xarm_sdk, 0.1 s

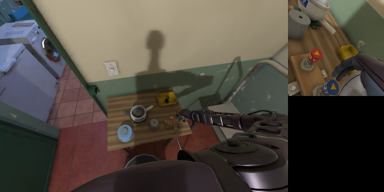R 351 -345 74, 0 0 -100, 90 45 0, 37, tips 13 15 104, 20 65 105, 5 65 106, -8 34 55, -18 33 50. Base. Head -13 56. Camera 120 -20 796, 55 -12 -82, -22 -98 0
arm.set_servo_cartesian([351.4, -345.4, 74.2, -179.8, 0.0, 116.5])
arm.set_gripper_position(395)
arm.move_thumb(12.9, 14.9, 104.2)
arm.move_index(19.7, 64.8, 105.3)
arm.move_middle(5.2, 65.0, 105.6)
arm.move_ring(-8.4, 33.6, 55.4)
arm.move_little(-17.9, 32.7, 50.3)
base.move(0.0, 0.0, 0.0)
head.move(-12.8, 55.5)

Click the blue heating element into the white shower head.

arm.set_servo_cartesian([351.7, -345.5, 67.2, -179.8, 0.1, 116.5])
arm.set_gripper_position(413)
arm.move_thumb(13.0, 13.4, 104.3)
arm.move_index(19.7, 65.4, 105.4)
arm.move_middle(5.1, 65.2, 105.8)
arm.move_ring(-8.4, 33.6, 55.5)
arm.move_little(-17.8, 32.7, 50.6)
base.move(-0.1, -0.2, 0.0)
head.move(-12.7, 55.4)
